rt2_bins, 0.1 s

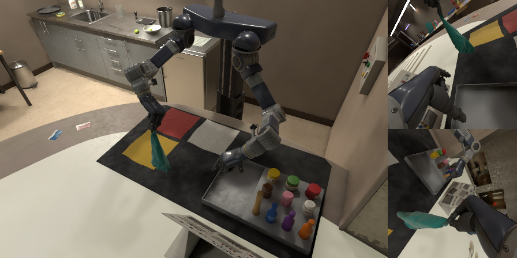R 600 133 317, 40 10 -91, -26 97 -1, 0, tips 8 44 124, 18 47 124, 7 45 63, -10 43 56, -22 42 51. L 478 433 178, 8 -7 -99, -68 72 -11, 72, tips 15 12 123, 15 -106 124, 6 -44 74, -10 -40 66, -22 -39 59. Base. Camera 1011 797 989, -51 -53 -67, -69 72 -4

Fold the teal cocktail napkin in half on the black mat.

0 128 128 128 128 128 128 255 128 128 128 128 128 128 128 128 128 128 128 128 128 128 128 128 128 128 128 128 128 65 128 128 128 128 128 128 128 128 128 128 128 128 128 128 128 128 128 128
